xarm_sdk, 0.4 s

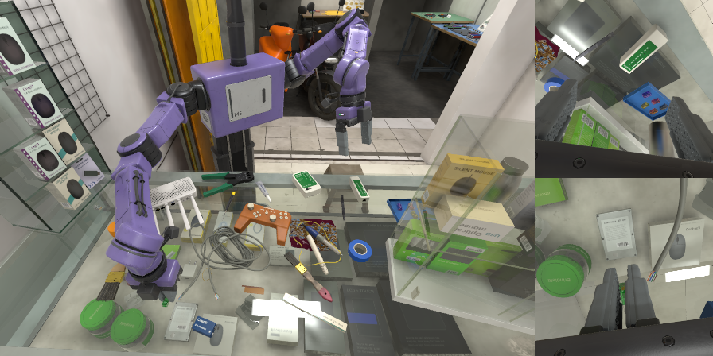R 614 -504 1012, 0 0 -100, 57 82 0, 11. L 569 120 1184, 35 1 -94, -6 100 -1, 94. Base. Camera 953 -429 1608, -63 39 -67, 53 85 -1
right.set_servo_cartesian([614.1, -503.7, 1012.0, 180.0, 0.2, 145.5])
right.set_gripper_position(98)
left.set_servo_cartesian([568.9, 120.2, 1184.3, -179.6, 20.3, -176.6])
left.set_gripper_position(850)
base.move(0.0, 0.0, 0.0)

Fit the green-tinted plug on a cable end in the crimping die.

right.set_servo_cartesian([596.0, -451.0, 1063.1, 179.8, 1.4, 153.3])
right.set_gripper_position(0)
left.set_servo_cartesian([569.6, 119.7, 1184.1, -179.7, 20.3, -176.6])
